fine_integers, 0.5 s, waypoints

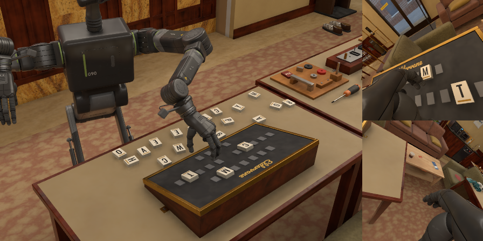R 367 -360 216, -1 0 -100, 99 -15 0, 96, tips 15 -12 123, 21 106 124, 4 106 125, -13 107 122, -28 104 102. L 696 200 122, 9 2 -100, -79 -61 -9, 69, tips 15 -6 124, 24 -89 126, 7 -91 126, -10 -40 66, -21 -39 59. Base. Camera 1720 -273 996, -78 30 -55, 36 93 0
36681,-35998,21640,-23757,-20517,71,9600,1495,-1204,12306,2111,10565,12424,395,10633,12532,-1254,10668,12163,-2814,10436,10223,69569,19988,12180,-27631,13531,-1150,6944,1500,-556,12444,2405,-8950,12556,670,-9051,12589,-993,-4011,6605,-2114,-3940,5904,0,0,0

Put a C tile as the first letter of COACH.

36785,-36006,21546,-23754,-20512,101,9600,1492,-1200,12307,2112,10562,12425,393,10631,12533,-1256,10666,12164,-2815,10434,10224,60689,13915,8973,-31202,2542,-455,6694,1511,-515,12445,2414,-8803,12574,672,-8833,12551,-995,-4010,6612,-2165,-3939,5833,-25,-3,1
